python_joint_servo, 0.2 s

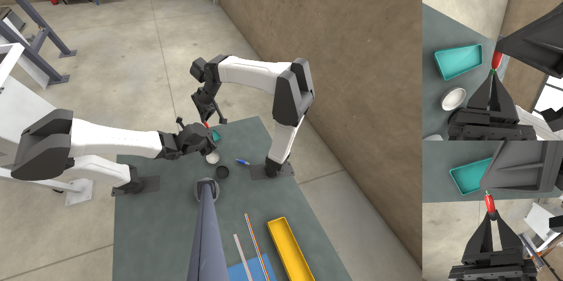R joints 41 16 91 59 74 14, 294 -20 108, 0 36 -93, -49 81 31, 14. L joints 74 -8 143 -7 104 -91, 244 -40 94, 44 -67 -60, 16 -60 78, 4. Camera -95 -7 627, 48 -5 -88, -11 -99 0
right.servo_j([0.720, 0.274, 1.589, 1.027, 1.297, 0.240])
right.gripper.move(0.014)
left.servo_j([1.292, -0.144, 2.501, -0.117, 1.813, -1.581])
left.gripper.move(0.004)

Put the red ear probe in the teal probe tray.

right.servo_j([0.722, 0.271, 1.597, 1.027, 1.296, 0.240])
right.gripper.move(0.010)
left.servo_j([1.293, -0.146, 2.501, -0.117, 1.816, -1.576])
left.gripper.move(0.016)
